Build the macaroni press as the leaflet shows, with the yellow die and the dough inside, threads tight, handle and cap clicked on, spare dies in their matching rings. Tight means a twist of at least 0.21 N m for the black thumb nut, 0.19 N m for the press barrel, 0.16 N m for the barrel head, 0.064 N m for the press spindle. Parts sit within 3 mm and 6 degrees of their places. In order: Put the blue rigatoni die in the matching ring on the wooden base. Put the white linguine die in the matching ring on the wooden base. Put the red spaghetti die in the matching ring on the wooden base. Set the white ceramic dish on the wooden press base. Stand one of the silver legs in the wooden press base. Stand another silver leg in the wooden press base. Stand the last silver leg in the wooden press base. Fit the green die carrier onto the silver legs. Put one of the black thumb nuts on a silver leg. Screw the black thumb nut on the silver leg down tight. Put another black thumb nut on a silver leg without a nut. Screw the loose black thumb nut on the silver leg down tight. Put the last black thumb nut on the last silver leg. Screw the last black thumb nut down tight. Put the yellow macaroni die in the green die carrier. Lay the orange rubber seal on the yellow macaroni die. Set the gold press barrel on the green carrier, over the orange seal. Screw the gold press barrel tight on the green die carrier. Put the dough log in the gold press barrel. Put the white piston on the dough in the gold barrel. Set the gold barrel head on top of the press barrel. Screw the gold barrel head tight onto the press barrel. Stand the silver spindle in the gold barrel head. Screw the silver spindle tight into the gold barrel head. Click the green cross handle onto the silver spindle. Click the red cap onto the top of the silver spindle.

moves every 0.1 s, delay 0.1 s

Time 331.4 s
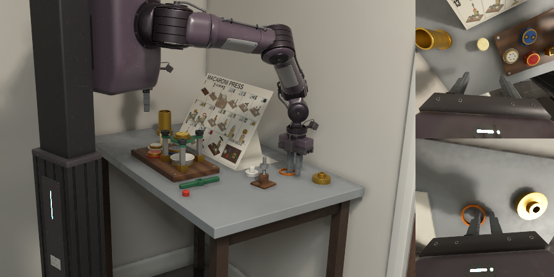C516 R574655671500600500570500428021e546540617 L443618745500600500508500400070e377515736

hold
R499499499500500500500
hold
hold
R499499499500500500497
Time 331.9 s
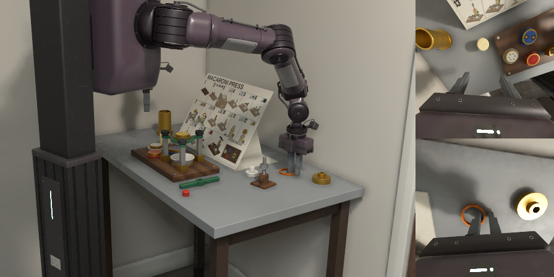C516 R574655671500600500570500428018e546540616 L443618745500600500508500400070e377515736

hold
R499499499500500500497
hold
R499499499500500500497
hold
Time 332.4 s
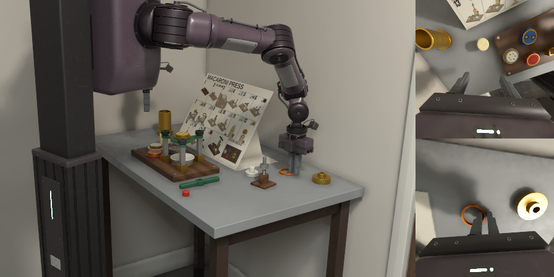C516 R574655671500600500570500428007e546540617 L443618745500600500508500400070e377515736

R500499499500500500497
hold
hold
hold
hold
R499486499500499500507
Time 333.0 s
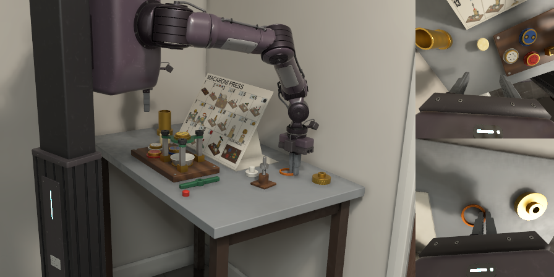C516 R574655671500600500570500428005e545540617 L443618745500600500508500400070e377515736

R498470499500498500500
R496457499500495500500
R492450499500492500500
R487448500500490500500e505469488
R482450501500489500500e501471492
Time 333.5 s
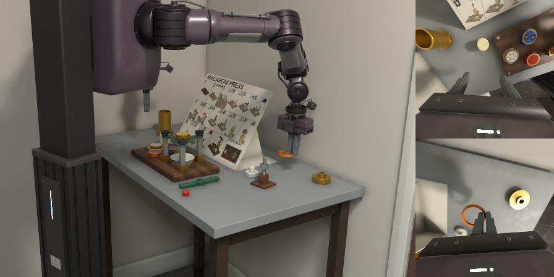C516 R572635671500600501576500435006e549530610 L443618745500600500508500400070e377515736

R477454502499488500500e500472493
R472458502499487501500
R466462503500487501500
R462468503500486500500
R458472504499485500500
